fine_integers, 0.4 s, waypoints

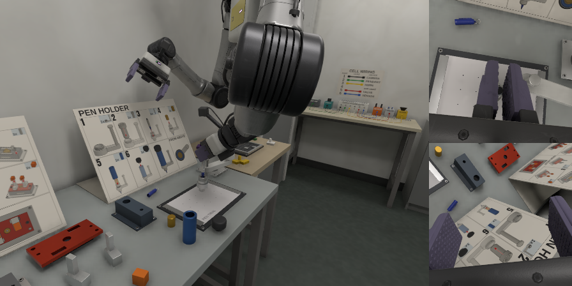R 363 34 341, 21 74 -64, 80 24 55, 94. L 186 132 157, 59 -49 -64, -65 -76 0, 9. Base. Camera 243 810 418, -13 -94 -31, -99 11 6
36281,3375,34086,-13423,-23042,-12190,9400,18625,13204,15697,24508,-8968,11464,930,0,0,0

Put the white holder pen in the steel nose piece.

36311,3400,34104,-13421,-23041,-12194,9400,18617,13192,11789,24513,-8979,11455,20,-2,-11,0
